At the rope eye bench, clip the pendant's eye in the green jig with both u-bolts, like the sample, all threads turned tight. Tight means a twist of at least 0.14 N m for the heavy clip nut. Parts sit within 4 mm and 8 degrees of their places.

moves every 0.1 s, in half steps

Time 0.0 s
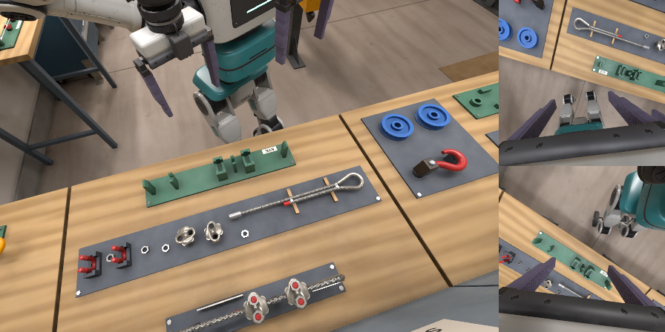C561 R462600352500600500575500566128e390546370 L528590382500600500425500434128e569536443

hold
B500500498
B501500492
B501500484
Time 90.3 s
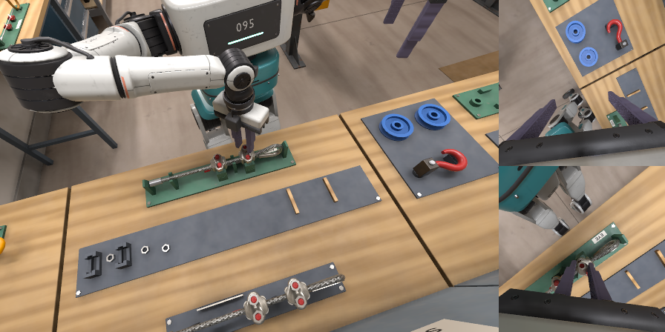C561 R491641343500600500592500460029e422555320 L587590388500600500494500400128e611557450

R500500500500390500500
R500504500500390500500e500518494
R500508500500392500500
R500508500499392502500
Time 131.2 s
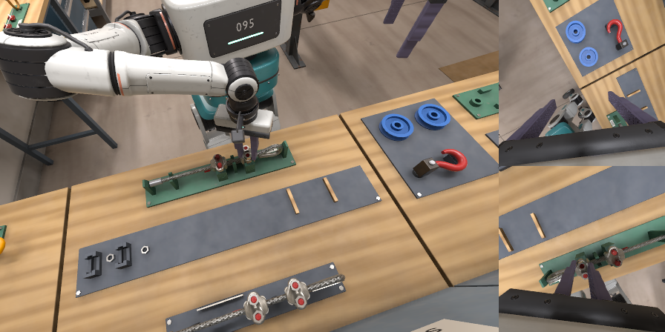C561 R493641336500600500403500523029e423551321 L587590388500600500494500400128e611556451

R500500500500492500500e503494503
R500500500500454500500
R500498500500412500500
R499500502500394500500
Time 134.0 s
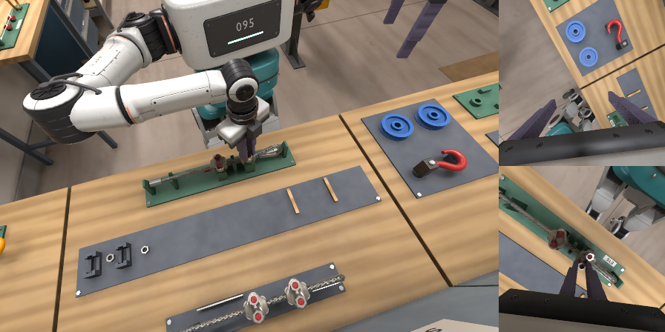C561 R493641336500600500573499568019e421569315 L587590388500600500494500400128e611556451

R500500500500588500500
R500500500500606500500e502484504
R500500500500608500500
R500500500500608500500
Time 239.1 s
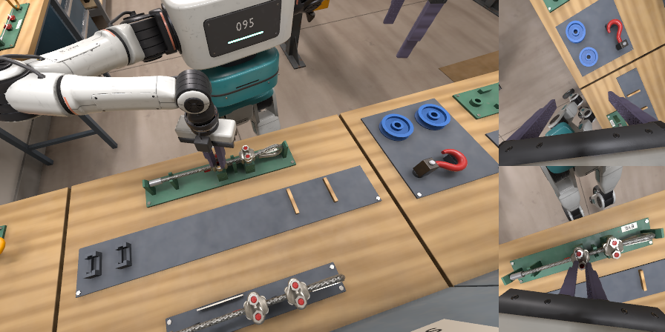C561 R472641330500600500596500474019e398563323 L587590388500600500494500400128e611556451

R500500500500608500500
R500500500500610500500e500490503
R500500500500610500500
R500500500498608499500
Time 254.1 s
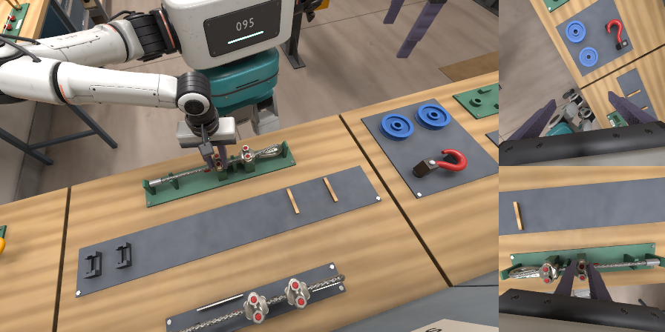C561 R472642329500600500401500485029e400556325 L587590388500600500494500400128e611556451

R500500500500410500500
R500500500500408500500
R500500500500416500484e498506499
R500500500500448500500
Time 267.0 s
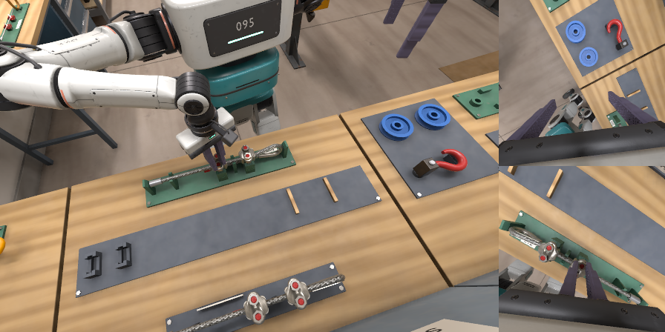C561 R472642330500600500418500443019e399559325 L587590388500600500494500400128e611556451

R500500500499588502500
R500500500500590500500
R500500500500592500500e505486504
R500500500500586500510
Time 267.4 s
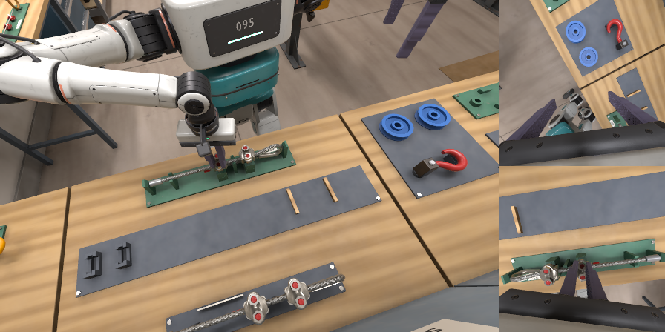C561 R472642330500600500400500500019e400556325 L587590388500600500494500400128e611556451

R500500500500552500500
R500500500500518500500
hold
R500500500500492500500
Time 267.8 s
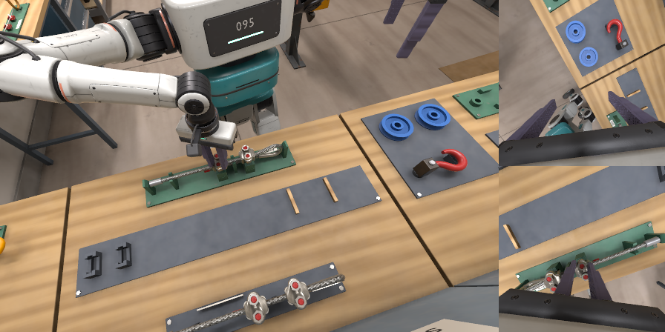C561 R472642330500600500403500522029e400555326 L587590388500600500494500400128e611556451

R500500500500460500500
R500500500500428500500
R500500500500412500500e500510497
R500500500500410500500
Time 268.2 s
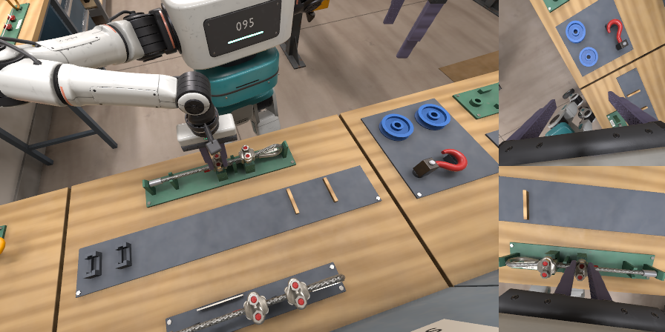C561 R472642330500600500405500468029e399557325 L587590388500600500494500400128e611556451

R500500500500410500500
R500500500500416500484e498506499
R500500500500448500500
R500500500500482500500
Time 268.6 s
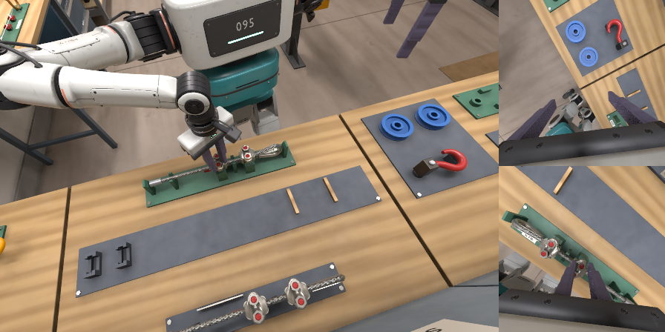C561 R472642330500600500431500427029e399558325 L587590388500600500494500400128e611556451

hold
hold
hold
R500500500500506500500
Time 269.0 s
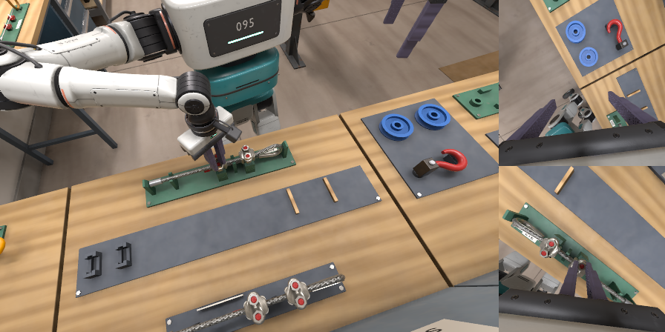C561 R472642330500600500431500428019e399558325 L587590388500600500494500400128e611556451

R500500500500538500500
R500500500500574500500
R500500500500588500500e502484504
R500500500500590500500
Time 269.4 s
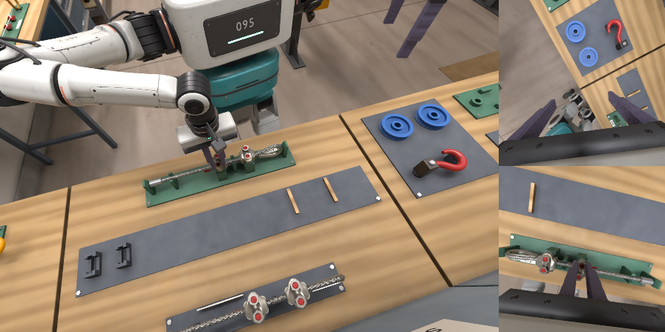C561 R472642330500600500406500465019e399557325 L587590388500600500494500400128e611556451

R500500500500592500500
R500500500500586500510
R500500500500552500500
R500500500500518500500
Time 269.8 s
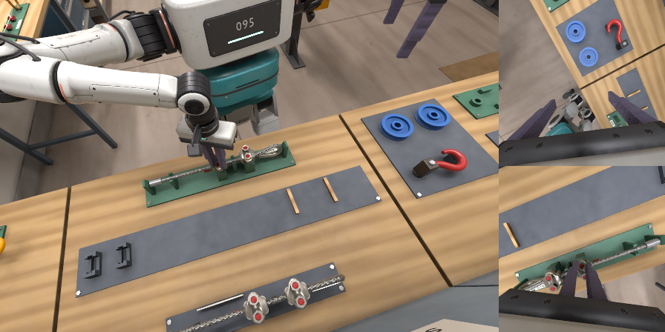C561 R472642330500600500402500521019e400555326 L587590388500600500494500400128e611556451

hold
R500500500500494500500
R500500500500460500500
R500500500500426500500e498504499
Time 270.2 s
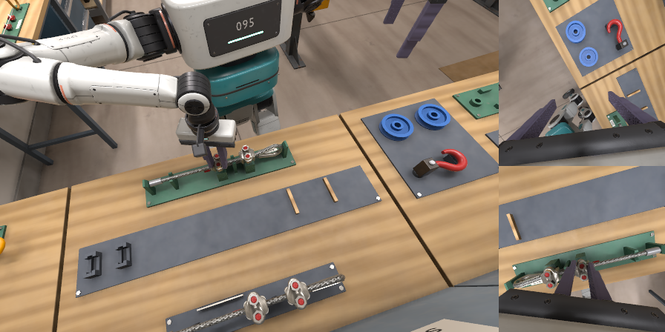C561 R472642330500600500400500502029e399556325 L587590388500600500494500400128e611556451

R500500500500412500500
R500500500500410500500
R500500500500410500500
R500500500500416500484e498506499
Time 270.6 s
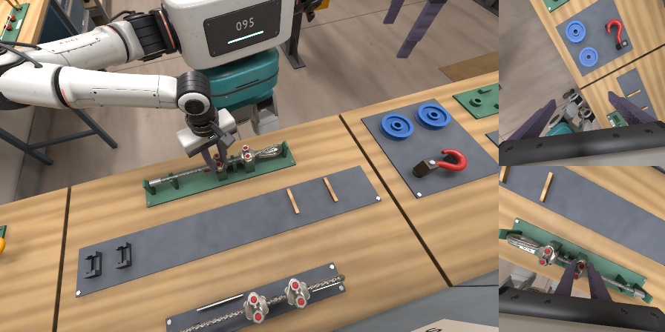C561 R472642330500600500421500438029e399558325 L587590388500600500494500400128e611556451

R500500500500448500500
R500500500500482500500
hold
R500500500500508500500
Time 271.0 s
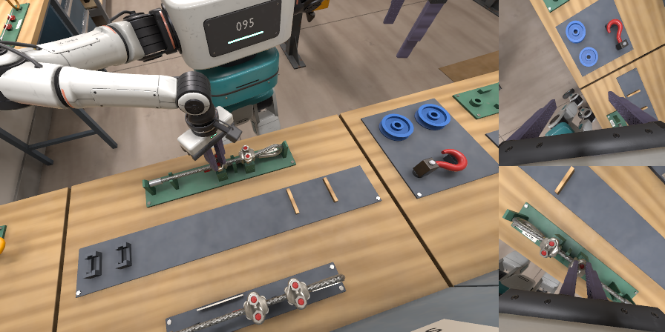C561 R472642330500600500431500427019e399558325 L587590388500600500494500400128e611556451

R500500500500540500500
R500500500500574500500
R500500500500588500500e503490503
R500500500500590500500
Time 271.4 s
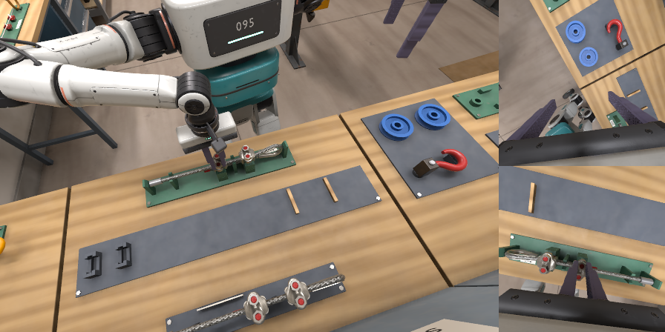C561 R472642330500600500406500465019e399557325 L587590388500600500494500400128e611556451

R500500500500592500500e502486504
R500500500500586500510
R500500500500554500500
hold
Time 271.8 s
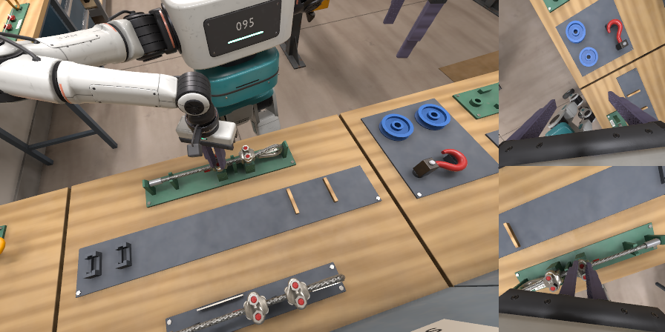C561 R472642330500600500403500522024e400555326 L587590388500600500494500400128e611556451

hold
hold
hold
R500502500500462500500
R500502500500422500500
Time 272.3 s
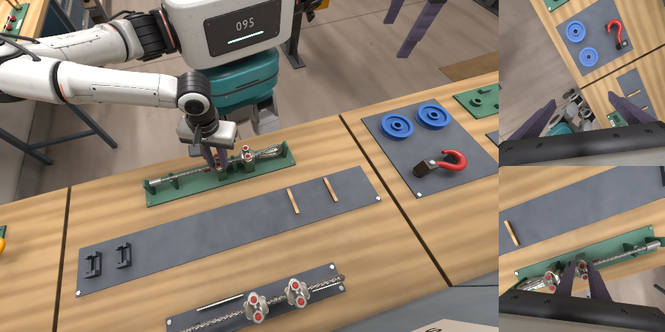C561 R472642330500600500401500511029e400556325 L587590388500600500494500400128e611556451

R500502500500410500500e497508497
R500502500500410500500
R500500500500410500500
R500500500500416500472e496504499
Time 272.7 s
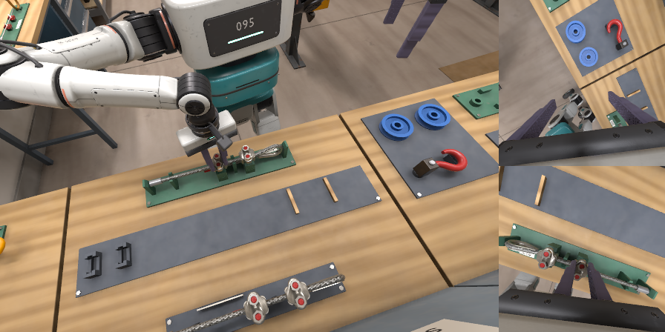C561 R472643330500600500416500445029e399558325 L587590388500600500494500400128e611556451

R500500500500448500500
R502498501500482500500
R500500500
hold
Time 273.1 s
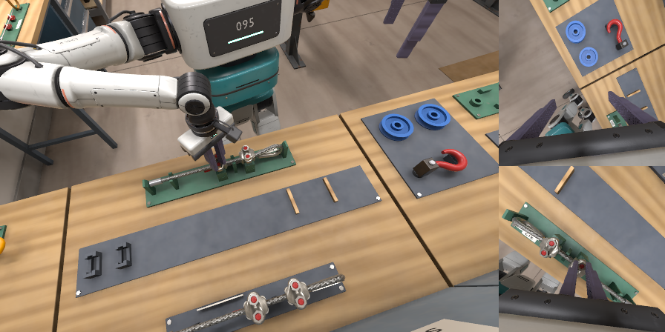C561 R472643330500600500432500427019e399558325 L587590388500600500494500400128e611556451

hold
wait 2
R500500500500542500500
R500500500500584500500
R500500500500596500500
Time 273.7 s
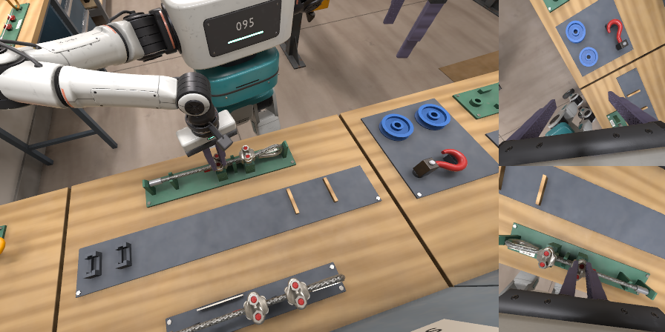C561 R472643330500600500413500451019e399558325 L587590388500600500494500400128e611556451

R500500500500592500500e505486504
R500500500500572500500
R500500500500492500500
hold
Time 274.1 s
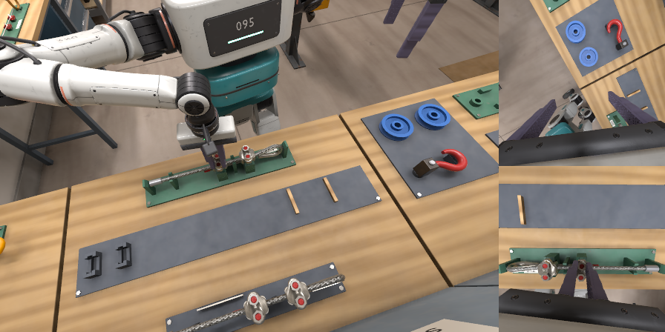C561 R472643330500600500402500481020e399556325 L587590388500600500494500400128e611556451

hold
hold
hold
R500500500500540500500
R500500500500572500500
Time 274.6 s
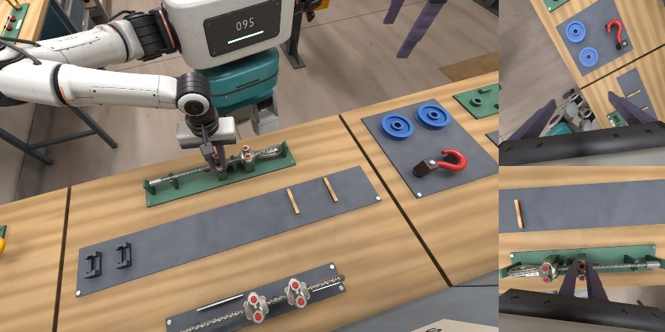C561 R472643330500600500400500491020e399557325 L587590388500600500494500400128e611556451

R502500501500554500500
hold
hold
hold
R500500500500502500510
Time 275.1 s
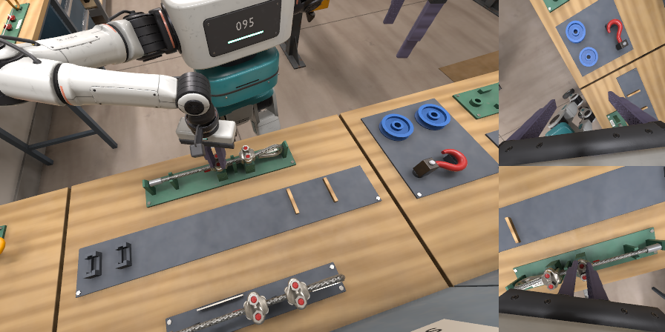C561 R472643330500600500401500515021e399556325 L587590388500600500494500400128e611556451

R500500500500502500507
hold
hold
hold
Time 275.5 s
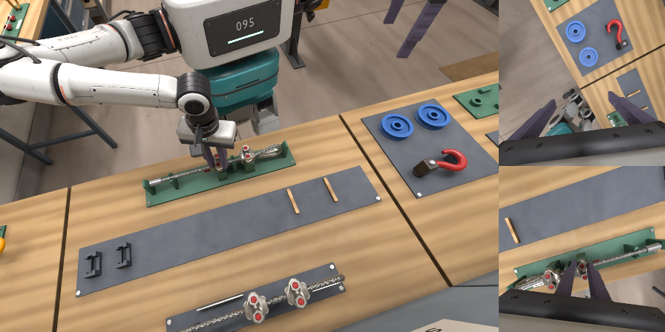C561 R472643330500600500401500516028e399556325 L587590388500600500494500400128e611556451

hold
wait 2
R499488504500482500500
R498478509500460500500e495490506
R497484516500438500500e496494505
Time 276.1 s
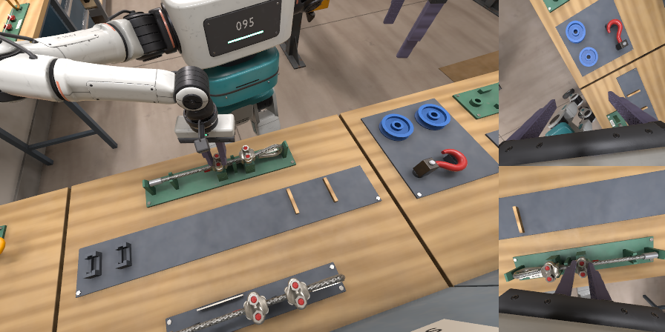C561 R472640331500600500400500501028e399555326 L587590388500600500494500400128e611556451

R495496522500424500500e496504502
R493500520500424500500
R494500516500434500500
R497500513500448500500
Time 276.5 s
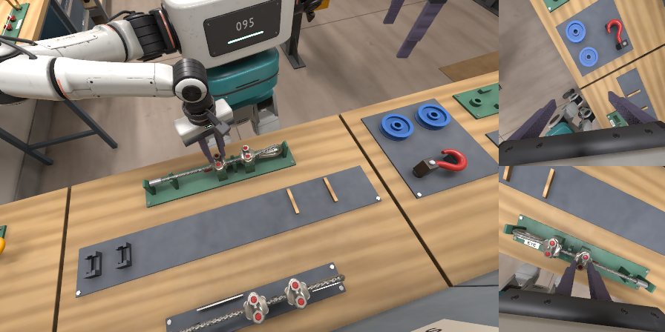C561 R471639335500600500417500444028e397557326 L587590388500600500494500400128e611556451

R497502510500462500500
R498504509502472501500
R498508506502478501500
R500512503500488500500
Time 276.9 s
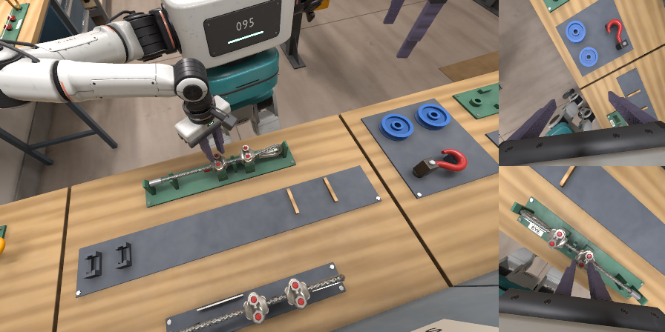C561 R470641337500600500431500428028e397558325 L587590388500600500494500400128e611556451

R500516500
R500510500500500500500
hold
R500500500
hold
R500500500500500500472
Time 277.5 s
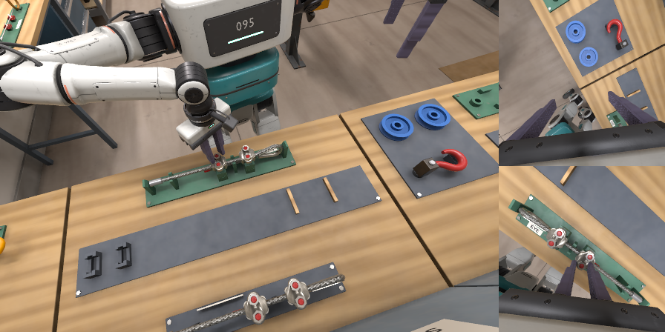C561 R470643337500600500431500428028e398559325 L587590388500600500494500400128e611556451

hold
hold
hold
hold
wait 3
